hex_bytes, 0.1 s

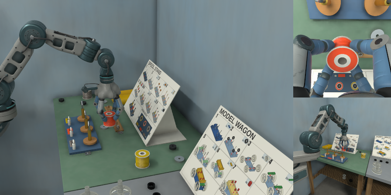R -167 626 1289, 1 100 0, 46 -1 89, 46, tips 0 -32 157, 33 0 157, 0 33 157, -32 0 157. Base. Camera 1544, 0 39 92, 100 0 0

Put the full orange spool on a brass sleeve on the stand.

8ED7F073D800800800CDE800800800800800800800800800800800800800800800
